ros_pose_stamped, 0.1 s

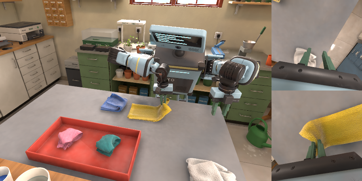R 448 -64 901, 1 12 -99, 0 -99 -12, 8. L 627 194 1009, 0 1 -100, -18 98 1, 38. Base. Camera 1313 -57 1476, -85 -18 -50, -22 98 2
right_pose: {position: {x: 0.4479, y: -0.0640, z: 0.9006}, orientation: {x: -0.998, y: 0.001, z: -0.003, w: 0.061}}
right_gripper: {position: 0.0081}
left_pose: {position: {x: 0.6270, y: 0.1938, z: 1.0085}, orientation: {x: 0.088, y: -0.996, z: -0.004, w: 0.000}}
left_gripper: {position: 0.0384}
base: {forward: 0.0000, left: 0.0000, turn_left: 0.000}

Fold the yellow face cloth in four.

right_pose: {position: {x: 0.4485, y: -0.0858, z: 0.9135}, orientation: {x: -0.995, y: -0.003, z: -0.002, w: 0.096}}
right_gripper: {position: 0.0041}
left_pose: {position: {x: 0.6270, y: 0.1938, z: 1.0084}, orientation: {x: 0.088, y: -0.996, z: -0.004, w: 0.000}}
